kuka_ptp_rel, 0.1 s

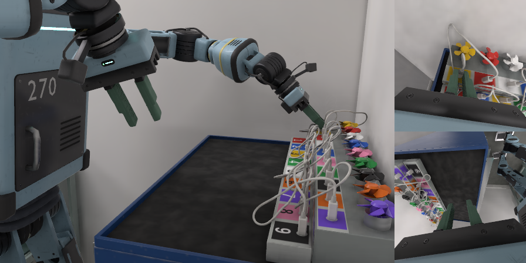R joints 110 67 -89 130 -78 66 -33, 362 -196 197, 22 45 -87, -96 -5 -27, 30. L joints 96 47 -101 77 -117 40 -137, 673 335 86, 71 -5 -70, -7 -100 1, 11. Torso joints 519. Base. Camera 575 -730 310, -22 94 -24, 97 23 0

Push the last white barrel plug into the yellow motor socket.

L: GRIP(0.0)
